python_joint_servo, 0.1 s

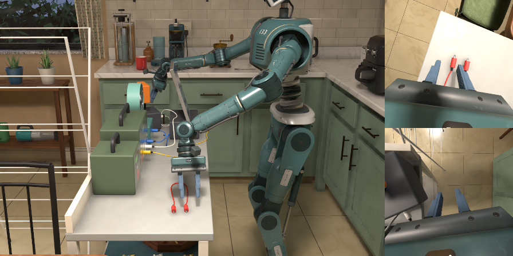R joints 55 40 -54 60 -130 64 3, 638 -392 910, 41 -10 -91, 17 -97 18, 30. L joints 55 65 -82 66 -123 68 110, 425 611 850, -5 45 -89, 99 11 0, 40. Torso joints 487. Base. Camera 417 1870 1494, 0 -95 -31, -100 0 0
right.servo_j([0.954, 0.705, -0.945, 1.045, -2.261, 1.114, 0.054])
right.gripper.move(0.030)
left.servo_j([0.954, 1.138, -1.438, 1.157, -2.142, 1.191, 1.914])
left.gripper.move(0.040)
torso.move(0.487)
base.move(0.000, 0.000, 0.000)

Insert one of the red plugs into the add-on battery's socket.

right.servo_j([0.954, 0.704, -0.945, 1.044, -2.261, 1.114, 0.053])
left.servo_j([0.952, 1.126, -1.438, 1.130, -2.146, 1.185, 1.909])
